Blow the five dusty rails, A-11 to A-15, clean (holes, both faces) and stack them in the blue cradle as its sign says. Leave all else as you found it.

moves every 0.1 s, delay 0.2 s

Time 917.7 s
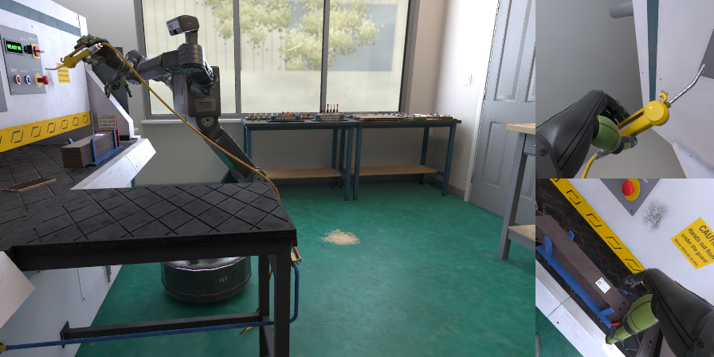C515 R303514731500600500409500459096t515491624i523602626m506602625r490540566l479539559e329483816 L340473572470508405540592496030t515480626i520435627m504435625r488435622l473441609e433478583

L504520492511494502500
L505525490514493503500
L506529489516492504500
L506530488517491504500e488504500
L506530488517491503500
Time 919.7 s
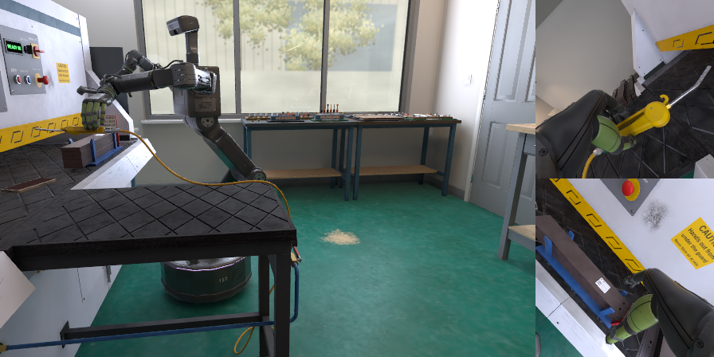C515 R303514731500600500409500459096t515491624i523602626m506602625r490540566l479539559e329484816 L352539547500593464493536593029t514479625i521435627m504435625r488435622l473441609e426496581

L508530486517491504500t503487498i499505499
L507531487515492504500
L506533488514493503500
L504536491511495502500
L503538494507496502500
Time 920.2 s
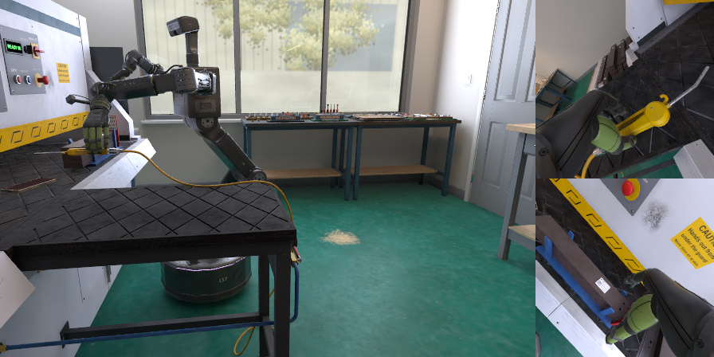C515 R303514731500600500409500459096t515491624i523602626m506602625r490540566l479539559e329484816 L355557540498600494477506597029t515478625i521435627m504435626r488435622l473441609e425500581

L502539497
L502539499e493512502
L501533501500500500500
L501526501
L501518501
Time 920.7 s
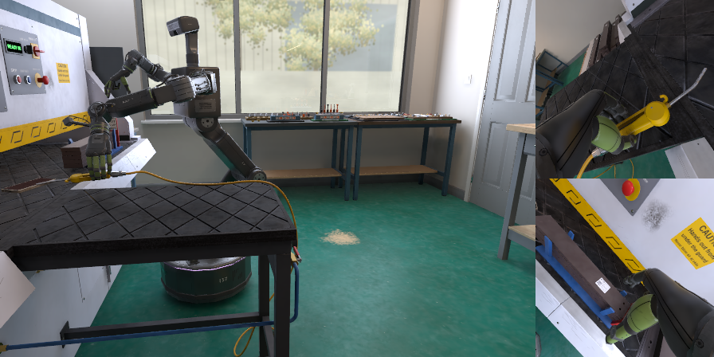C515 R303514731500600500409500459096t515491624i523602626m506602625r490540566l479539559e329484816 L355579538496600503473496596029t515478625i521435627m504435626r488435622l473441609e421507582

L500510501
L501504501
L501503501
hold
L501503500
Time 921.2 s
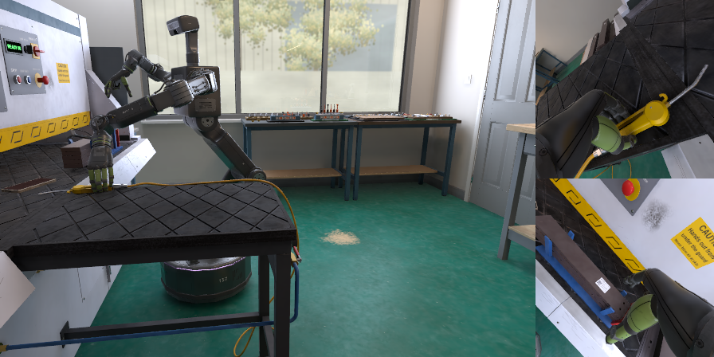C515 R303514731500600500409500459096t515491624i523602626m506602625r490540566l479539559e329484816 L355586538496600503473496596028t515478625i521435627m504435625r488435622l473441609e420510582

hold
hold
Lt502490499i500504499m500502500r500501500
Lt501497500i500501500m500501500
Lt500501500i500499500m500499500r500499500l500499500
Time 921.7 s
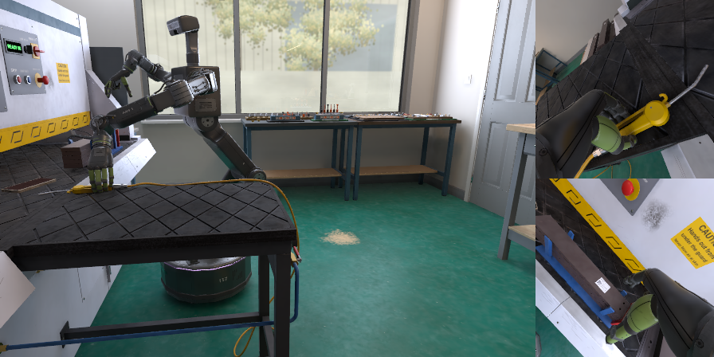C515 R303514731500600500409500459096t515491624i523602626m506602625r490540566l479539559e329484816 L355586538496600503472496596028t515478625i521435627m504435625r488435622l473441609e420510582

L501503501t500502500i500497500m500497500r500497500l500496500
Lt500503499i500495499m500495499r500495500l500494500
R501499500 Lt500510498i500485498m500486499r500485499l500482501
Lt501511498i500480498m500485499r501484499l499481501
Lt501507499i500477498m500486500r500487499l500484500
